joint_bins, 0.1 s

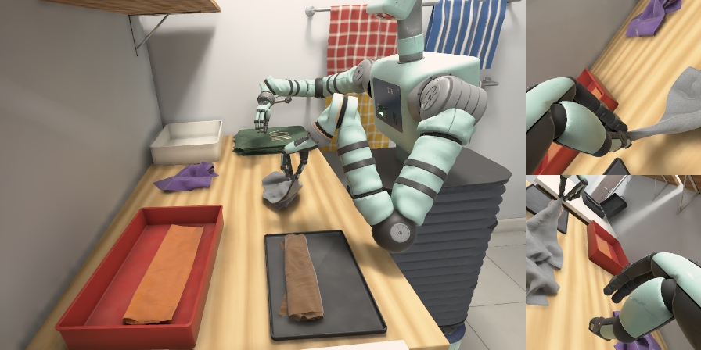R joints 38 72 -21 113 126 -58 -18, 485 -199 930, 9 37 -93, 41 83 37, 28, tips 12 19 104, 18 60 105, 4 60 105. L joints 35 27 -10 144 88 -152 94, 427 168 916, 9 -2 -100, -98 20 -9, 0, tips 11 -30 105, 15 -43 105, 4 -41 105. Torso joints 183. Base. Camera 527 884 1258, -3 -90 -43, -100 5 -5

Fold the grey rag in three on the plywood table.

127 126 127 127 127 128 126 90 128 128 128 128 128 128 128 128 128 124 123 128 127 119 132 119 0 128 128 128 128 128 128 128 128 128 131 128 128 128
